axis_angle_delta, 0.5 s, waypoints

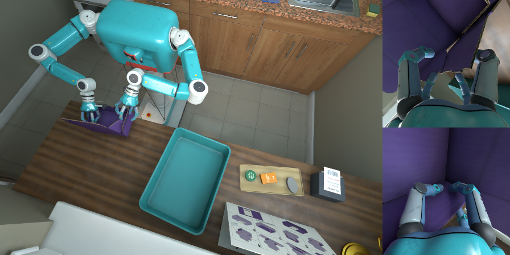R 563 -127 41, 69 11 -71, 62 -60 51, 13, tips 0 -17 121, 15 0 122, 0 10 120, -8 0 120. L 513 102 157, 63 -22 -74, -76 -3 -64, 68, tips 0 45 123, 37 0 122, 0 -37 123, -37 0 123. Base. Camera 851 541 991, -40 -11 -91, -27 96 1

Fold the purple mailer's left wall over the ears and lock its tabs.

right position: -0.2 0.3 -0.1; rotation: -0.60 -0.79 -0.14 0.9; gripper: 0.0; thumb: 0.0 1.6 -1.0; index: -2.6 0.0 -1.8; middle: 0.0 -2.2 -1.6; ring: 2.2 0.0 -1.6
left position: -0.2 2.3 -1.2; rotation: -0.05 -0.12 -0.99 17.4; gripper: 7.6; thumb: 0.0 0.1 0.0; index: 0.7 0.0 0.1; middle: 0.0 -0.8 0.0; ring: -0.7 0.0 0.0
base: 0.0 0.0 0.0
